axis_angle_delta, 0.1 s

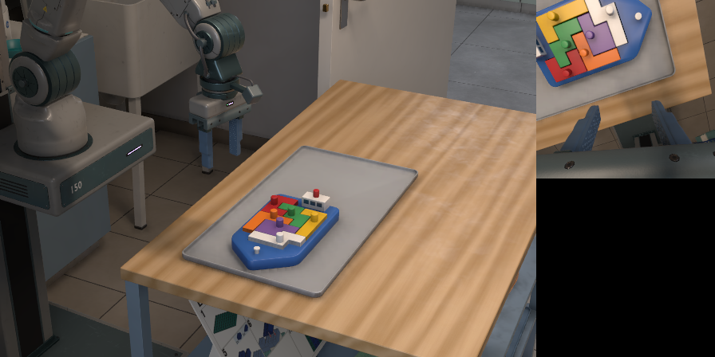R 514 -53 172, 0 0 -100, -23 -97 0, 60. Base. Camera 1289 -1291 885, -43 78 -46, 88 48 0

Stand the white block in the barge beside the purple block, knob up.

done
